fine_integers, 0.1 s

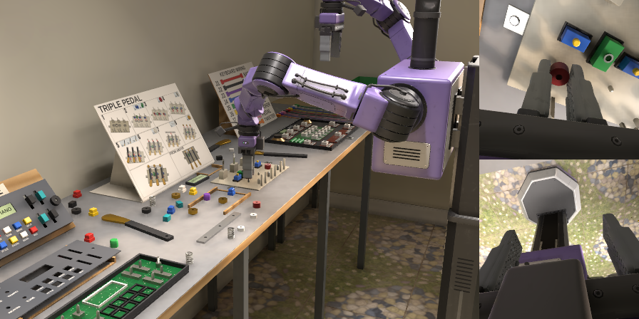R 334 -131 386, 0 0 -100, 0 -100 0, 94. L 531 18 35, 0 0 -100, 25 -97 0, 21. Base. Camera -162 1546 597, 41 -86 -30, -90 -43 0
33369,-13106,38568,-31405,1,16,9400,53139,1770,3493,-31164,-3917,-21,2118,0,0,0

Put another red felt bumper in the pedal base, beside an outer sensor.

33355,-13099,38570,-31405,-4,4,9400,53150,1763,2879,-31160,-3912,-37,1647,0,0,-2
